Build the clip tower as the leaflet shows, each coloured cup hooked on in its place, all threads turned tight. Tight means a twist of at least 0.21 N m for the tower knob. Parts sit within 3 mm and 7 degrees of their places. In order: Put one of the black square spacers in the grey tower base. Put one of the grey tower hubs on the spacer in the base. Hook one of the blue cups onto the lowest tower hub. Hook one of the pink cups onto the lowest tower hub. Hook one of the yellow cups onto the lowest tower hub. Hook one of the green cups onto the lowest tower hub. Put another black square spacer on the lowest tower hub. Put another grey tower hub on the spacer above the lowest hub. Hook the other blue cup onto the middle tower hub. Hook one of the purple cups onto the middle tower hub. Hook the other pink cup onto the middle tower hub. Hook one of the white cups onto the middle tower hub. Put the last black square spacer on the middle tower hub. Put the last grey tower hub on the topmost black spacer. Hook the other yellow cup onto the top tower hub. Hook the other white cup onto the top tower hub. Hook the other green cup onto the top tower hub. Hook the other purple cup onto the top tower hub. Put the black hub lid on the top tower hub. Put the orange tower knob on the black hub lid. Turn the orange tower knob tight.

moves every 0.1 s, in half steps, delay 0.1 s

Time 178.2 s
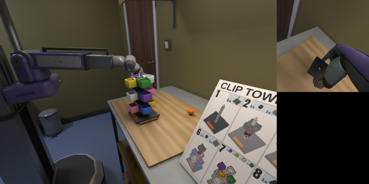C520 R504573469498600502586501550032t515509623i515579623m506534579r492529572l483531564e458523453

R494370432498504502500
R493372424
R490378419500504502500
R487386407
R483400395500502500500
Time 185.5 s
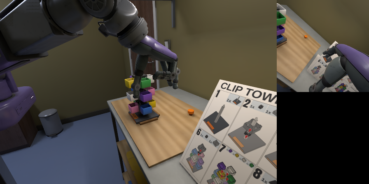C520 R507529331497600501589502545093t515490622i524603619m506605623r491531579l482532570e462483324

B489460500
B491468500
B493476500
B496484500
B498493501
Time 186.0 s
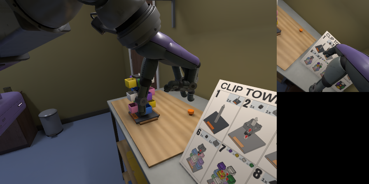C520 R509529312497600501589502545093t515490622i524603619m506605623r491531579l482532570e465483304

hold
hold
hold
hold
R497502510t500503500i500498501m500497500
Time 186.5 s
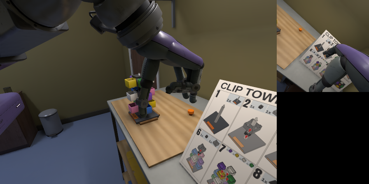C520 R510529309498600501589502545093t515490622i524603619m506605623r491531579l482532570e465483302

R500508528t500506500i500495502m500494500
R508518559500498498500t500509500i500492503m500491500
R520526588500494498500t500510500i500490503m500490500
R531534613502492498500t500509499i500490502m500489499
R537538624502492498500t500510499i500489501m500489499
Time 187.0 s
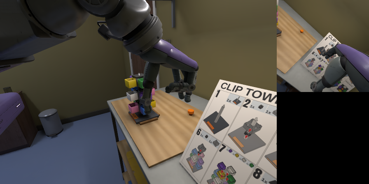C520 R511532319498600501589501546081t515499623i524595622m506596623r491531579l482532570e466486310

R541542626502494498500t500510500i500489501m500489500
R545544623502494498500t500509500i500489500m500489500
R550548620502494498500t500507500i500489500m500489500
R556554618t500506500i500497500m500495500
R562556615502496498500t500506500i500497500m500496500
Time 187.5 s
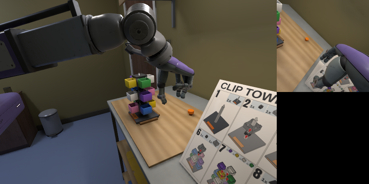C520 R522542348499600501586500552050t515513622i524578623m506578623r491531579l482532570e476495333

R565558610t500502500m500500501
R567560608500496498500t500499500i500495500m500497500r500499497l500500499
R567562606t500497500i500499500m500499500r500500499l500500501
R567562606500496498500t500501500
R569562606t500501500i500501500
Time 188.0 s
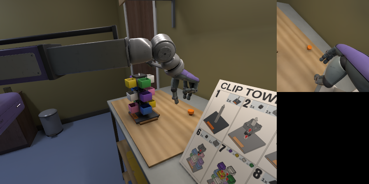C520 R537557375499600501584500554042t515516622i524573623m506574623r492531578l482532569e491507355

R568564604t500506499i500498499m500497499r500499498l500500499
R566562602500498498500t500502500i500499500m501500500r500500499l500501501
R559554591m501500500l500501501
R548542574500498498500t500504499i500499500m500499500r500500498l501500499
R533530552t500501500i500501500m499501500r499500500l500500501
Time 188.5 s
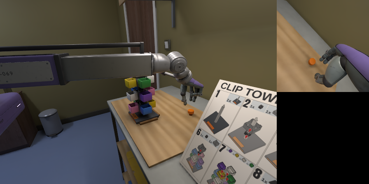C520 R553572400500600500583500556039t515520622i524573623m507574623r492531578l482532570e508520377

R520518532500498500500t500501500
R510508515m500501500r500500501
hold
hold
hold
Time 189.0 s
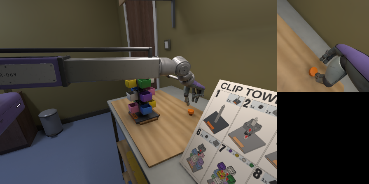C520 R559577408500600500582500557038t515521622i524574623m506574623r491532579l481532571e514524384

hold
hold
hold
R497498496
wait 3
R500508498
R498524498
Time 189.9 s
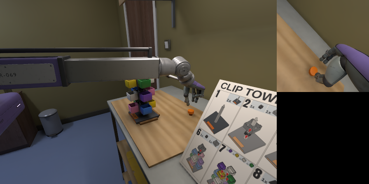C520 R559577408500600500582500557038t515521622i524574623m506574623r491532579l482532571e513524384

R498546498502500498500
R498556498
R500550498
R500534498t500502500i500499500m500499500
R500516498t500505500i500495500m500495500
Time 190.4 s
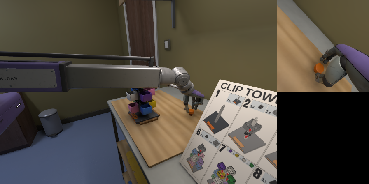C520 R559588408500600501582499557038t515521622i524574623m506574623r491532579l482532571e513533383

Rt500508500i500492500m500492500
Rt500510500i500490500m500490500
Rt500505500m500495500
R498498500t500504498i500499499m500500499r500499498l501500499
Rt501509496i499498499m500499498r500499496l501499497
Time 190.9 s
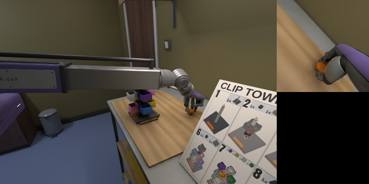C520 R559589408501600501582499557026t515526623i524567623m506567623r491532579l482532571e513535383

Rt501512496i499497499m500497498l502499496
Rt501510497i499495499r500499496l502499496
R498494498t501510498i499492499m500493499r500499496l502500496
R498482498r500499496l501500496
R496464499r500499496l501499496
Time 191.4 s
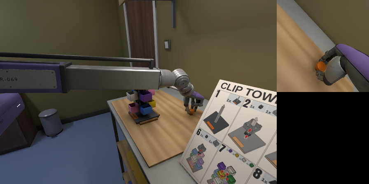C520 R559589408501600501582499557025t515528621i524568623m507568623r492530574l483531565e513535383

R481436496500494500500t502511497i499494499m499495498r500499496l501499496
R461412497500486500500r500499496l501500496
R439392496500476500500r500499496
R425382496500470500500r500499496
R415378495500466500500r500500496l500501499
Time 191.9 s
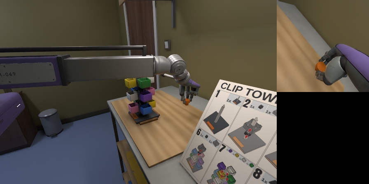C520 R551571407501600500576499565025t516527622i524567623m506567622r492528568l484530558e508522381

R411380496500464500500
R405380499500464502500
R403384501500464502500t501512497r500500497
R398388508500462502500
R395394512500462502500
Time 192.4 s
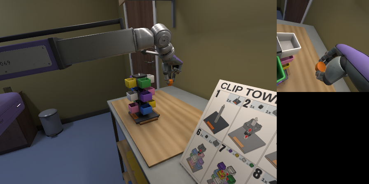C520 R529543407501600500554499584025t516527622i524567623m506567622r492529565l483531557e493497377

R388404523500462502500
R383418530500464502500
R389450533500470502500
R401476529500478502500
R428500520500486502500
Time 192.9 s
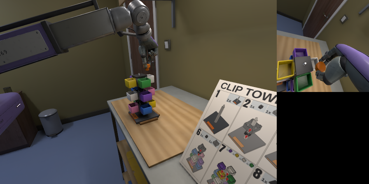C520 R503525414501600500529499596025t516528622i524567623m506567623r492528565l483531557e476480379

R453510510t500511497
R478510501
hold
hold
hold
R502504498502500502500
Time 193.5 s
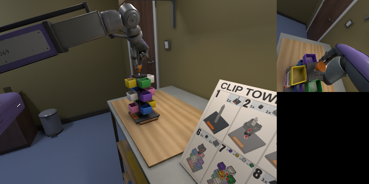C520 R495527416500600500525500597025t515528622i524567623m506567623r492528565l483531557e468482381

R502512498503500504500
R502516498
R500516498
hold
hold
